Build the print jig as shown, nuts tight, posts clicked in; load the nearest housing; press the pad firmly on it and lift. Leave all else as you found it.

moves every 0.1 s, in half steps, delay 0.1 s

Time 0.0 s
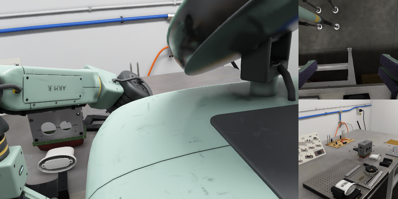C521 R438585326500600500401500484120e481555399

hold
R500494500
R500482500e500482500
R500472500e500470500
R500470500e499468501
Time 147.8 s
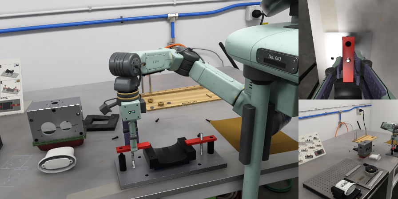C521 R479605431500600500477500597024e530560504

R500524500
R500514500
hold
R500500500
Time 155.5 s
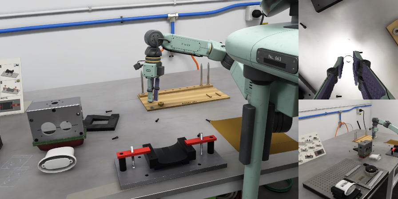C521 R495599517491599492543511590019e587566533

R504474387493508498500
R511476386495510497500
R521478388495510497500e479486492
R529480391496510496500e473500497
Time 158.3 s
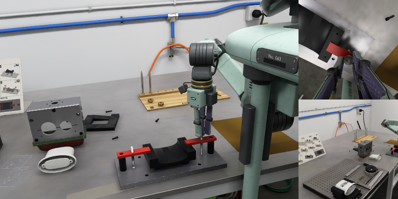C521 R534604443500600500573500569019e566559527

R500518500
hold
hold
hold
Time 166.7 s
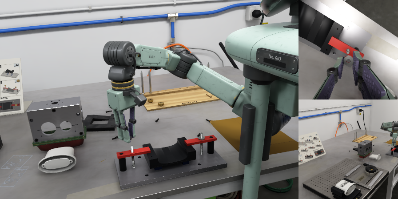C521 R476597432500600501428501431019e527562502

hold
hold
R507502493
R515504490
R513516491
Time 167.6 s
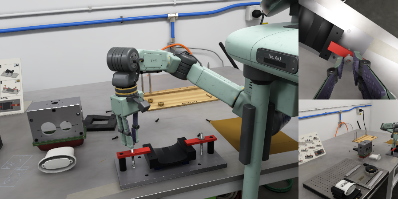C521 R478602431500600500427500431019e527564503

R500528500
R500518500
R500506500
hold
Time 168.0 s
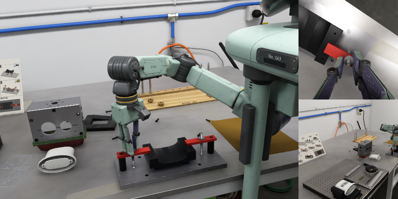C521 R478607430500600500427500431019e526566504

hold
hold
R500500500500500500515
hold
hold
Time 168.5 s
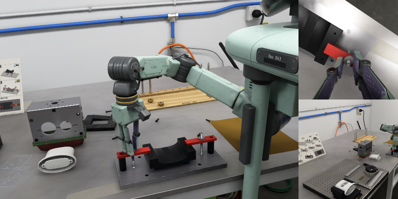C521 R478607430500600500427500431022e526566504

hold
hold
hold
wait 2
R500482500
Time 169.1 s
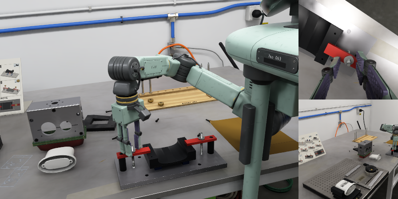C521 R478607430500600500427500431034e526566504

R501466504500502500508
R506462524500518500500
R511472552500538500500
R515484577500556500500
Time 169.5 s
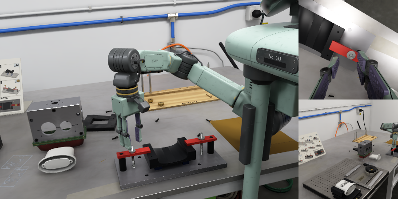C521 R479601434500600500421500438042e528563504

R519496590500566500500
R521504596500570500500
R520504595500570500500
R521502596499572499500
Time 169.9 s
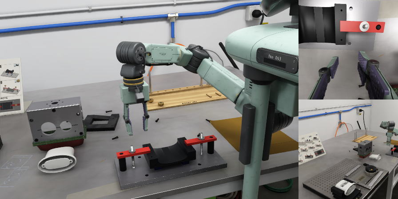C521 R483600452500600500402500480042e541561515

R520502597499572499500
R520504595501568499500
R521504596501570499500
R521502596501572499500
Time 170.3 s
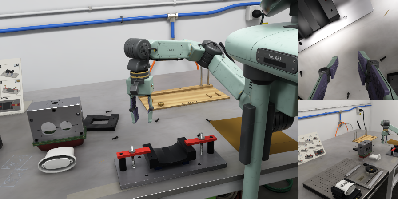C521 R487601473500600500405500532042e557559523

R521502596500570500500
R520504597500570500500
R520504597501572499500e553512517
R520504597501572499500e544524520
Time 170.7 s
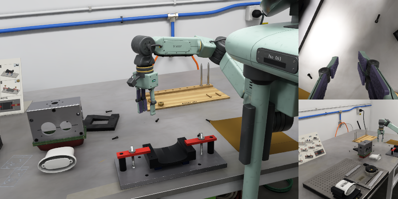C521 R492601493500600499433501574042e572557527

R520506595500570500500e544518517
R520508595501570501500
R521510596501568499500
R521512602501556499500
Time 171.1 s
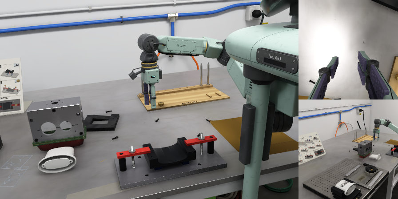C521 R496603513500600499479500598042e582560531

R522516609501538499500
R526524619501520501500
R527528623
R528530628
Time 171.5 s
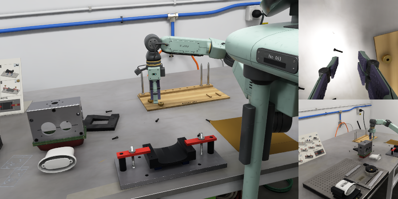C521 R501607537500600499503501600042e589562532

R527532623
R522542606501500499500
R515546577e501516504
R509532543
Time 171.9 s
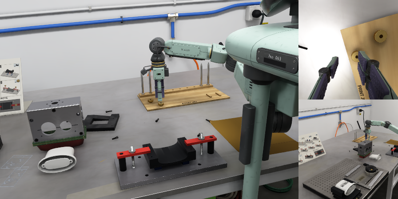C521 R506615560500600499504501600042e591568534

R503510516503498500500
hold
hold
hold
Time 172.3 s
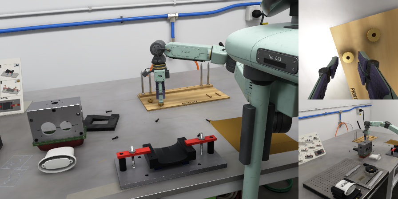C521 R507617564500600500503500600042e592569535

R499500499
hold
R497498497
hold
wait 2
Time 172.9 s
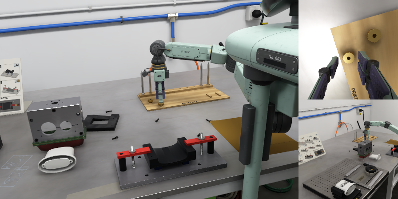C521 R507617563500600500503500600042e591569534

R501524501
R501542504
R501536504
R501516501
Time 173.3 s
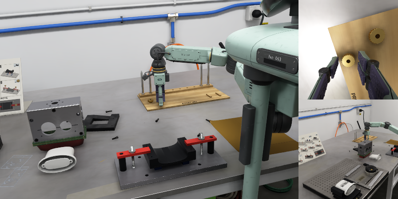C521 R507622564500600500503500600042e592571535

hold
hold
hold
R500500500500500500478
hold
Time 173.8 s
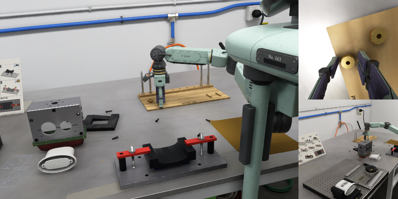C521 R507623564500600500503500600042e592572535

hold
hold
hold
hold
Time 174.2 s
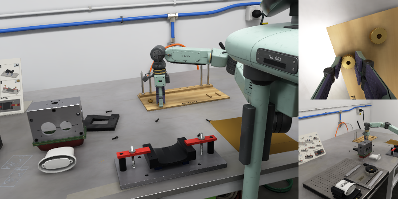C521 R507623564500600500503500600028e592572535

hold
hold
R500500500500500500490
hold
hold
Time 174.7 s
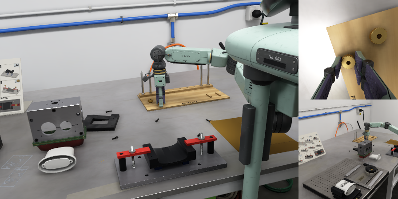C521 R507623564500600500503500600028e592572535

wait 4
R501500501
hold
hold
hold
R500484500
R500468494500498500500
R508462466500482500500
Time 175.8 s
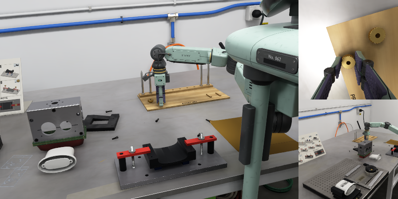C521 R507621564500600500503500600028e592571535

R514466434500466500500
R520470405500450500500
R523472388499442499500
R528472378499436499500
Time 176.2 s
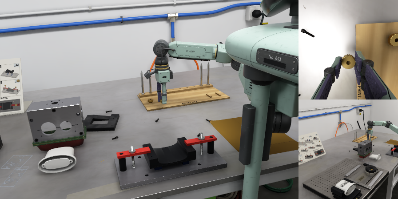C521 R510615549500600501476499597028e597568534

R527472380497436500500
R525472381497436500500
R525474381499438499500
R527474380499438499500
